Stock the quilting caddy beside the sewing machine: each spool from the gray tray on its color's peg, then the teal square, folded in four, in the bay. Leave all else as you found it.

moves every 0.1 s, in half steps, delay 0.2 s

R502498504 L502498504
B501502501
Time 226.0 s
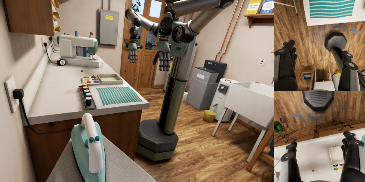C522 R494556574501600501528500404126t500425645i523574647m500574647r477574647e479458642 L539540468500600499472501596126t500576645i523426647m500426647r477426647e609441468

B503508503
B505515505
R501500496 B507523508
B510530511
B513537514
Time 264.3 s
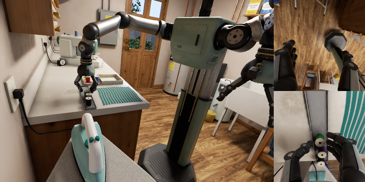C522 R437583439500600499590500543036t500472645i523527646m500526646r477527646e474483499 L588540345500600499447500585126t500576645i523426647m500426647r477426647e656441363

Rt500502500i500499500r500499500
Rt500500501m500499500
Rt500503500i500496500m500496500r500496500
R501498503t500504500i500493500m500495500r500493500
Rt500505500
Rt500505500m500495500
Rt500499500i500496500m500500501r500496500
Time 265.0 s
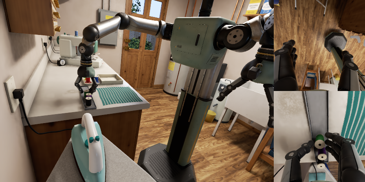C522 R437584439500600499590501543029t500476645i523523646m500523646r477523646e474484499 L588540345500600499447500585126t500576645i523426647m500426647r477426647e656441363

Rt500502499i500500501m500499499r500500501
Rt500505498i500499499m500497498r500499499
Rt500509497i500498499m500495498r500498499
hold
Rm500493499
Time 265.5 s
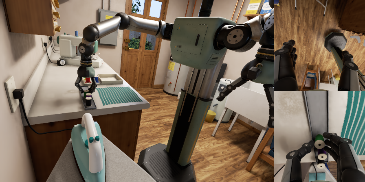C522 R437584439500600499590501543026t500478644i523518646m500522646r477518646e474484499 L588540345500600499447500585126t500576645i523426647m500426647r477426647e656441363

Rt500505499i500498500r500498500
Rm500491498
Rt500505499
hold
R501496503
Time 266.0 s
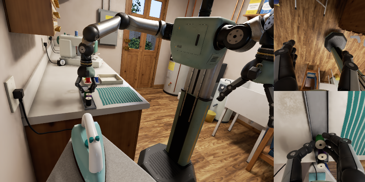C522 R437584439500600499590501543024t500481644i523516646m500523647r477516646e474484499 L588540345500600499447500585126t500576645i523426647m500426647r477426647e656441363

R501480503
R500458504
R500438511
R498428523
R486438548
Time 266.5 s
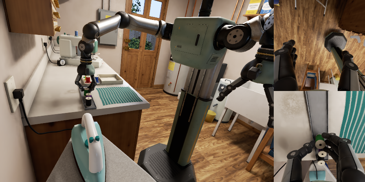C522 R437580439500600499590501543024t500481644i523515646m500522647r477515646e474481499 L588540345500600499447500585126t500576645i523426647m500426647r477426647e656441363

R477458575501500498500
R471480591
R468494599
R470502600
R470500600i500499500m500490498r500499500
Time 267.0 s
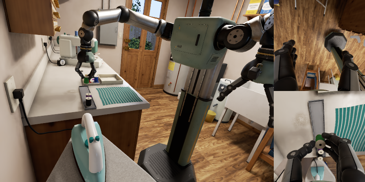C522 R432567453500600499590500543024t500481644i523515646m500522647r477515646e472473513 L588540345500600499447500585126t500576645i523426647m500426647r477426647e656441363

R470500598
R469500595e503496550
R471500596
R470498598502500501500
R470500598
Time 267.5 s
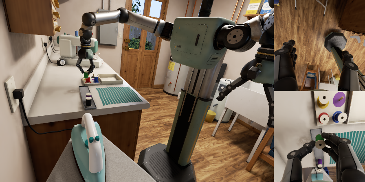C522 R423567479500600499590500543024t500480644i523514646m500522647r477514646e471473532 L588540345500600499447500585126t500576645i523426647m500426647r477426647e656441363

R468500599
R469500597
R471500591
R477500575
R486498550
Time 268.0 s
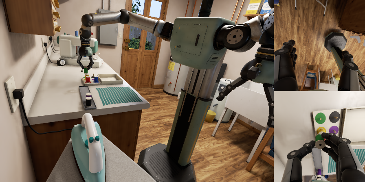C522 R413567506500600500590500543024t500480644i523514646m500522647r477514646e473474545 L587540345500600499447501585126t500576645i523426647m500426647r477426647e656441363

R495498526
Rt500506499i500499500m500490497r500499500
hold
hold
Rt500507498m500489497
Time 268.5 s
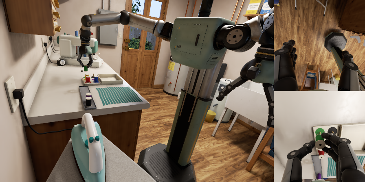C522 R409568518500600500590500543024t500480644i523514646m500522647r477514646e474475549 L587540345500600499447501585126t500576645i523426647m500426647r477426647e656441363

hold
R503498499
R505498498
hold
hold
R502498501
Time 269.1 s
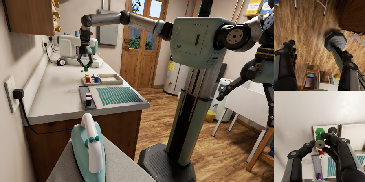C522 R409568517500600500590500543024t500481645i523513646m500522647r477513646e474475549 L587540345500600499447501585126t500576645i523426647m500426647r477426647e656441363

hold
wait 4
R500504504500498494500
R500512506500498489500
R499518502
R502522501
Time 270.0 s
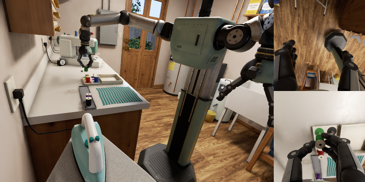C522 R409569518503600500590497544024t500481645i523513646m500522647r477513646e473475547 L588540345500600499447501585126t500576645i523426647m500426647r477426647e656441363

R504522501
R503520503
R501522503i500499500m500488496r500499500
R502528501
R502528501
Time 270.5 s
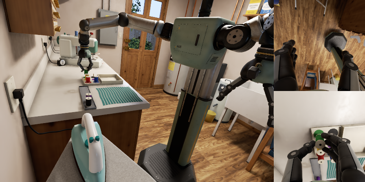C522 R409575518505600500590495544024t500481645i523513646m500522647r477513646e472479544 L588540345500600499447501585126t500576645i523426647m500426647r477426647e656441363

R502522501
R504512501
R504502501
hold
hold
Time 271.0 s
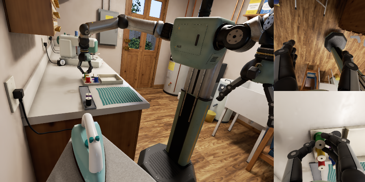C522 R409581518505600500590496544024t500481645i523512645m500522647r477512645e472482543 L587540345500600499447501585126t500576645i523426647m500426647r477426647e656441363

Rt500505499m500491498
Rt500502499m500497499
Rt500499500m500501500
Ri500501500r500501500
Rt500499500i500502500r500502500
Rt500499500m500501500
Rt500497500i500504500m500503500r500504500
Rt500493500i500509501m500506500r500509501
Rt500494500i500509501m500504499r500509501
Rt500497500i500507501m500501499r500507501
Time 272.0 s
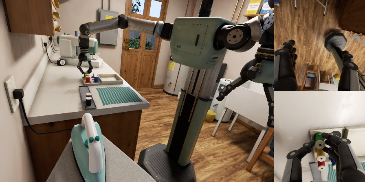C522 R409581518505600500590496544029t500478645i523515645m500524647r477515645e472482543 L587540345500600499447501585126t500576645i523426647m500426647r477426647e656441363

Ri500504500m500498499r500504500
hold
R502496501t500499500i500503500m500499500r500503500
R502476501t500496500i500505500m500503500r500505500
R504456495
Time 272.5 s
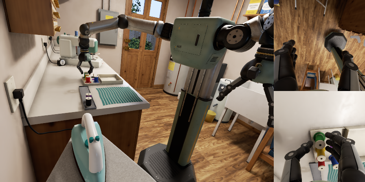C522 R409581518505600500590496544036t500473645i523524646m500526646r477524646e472482543 L587540345500600499447501585126t500576645i523426647m500426647r477426647e656441363

R514450473
R524454447
R531472422501500503500
R535492406
R539502399
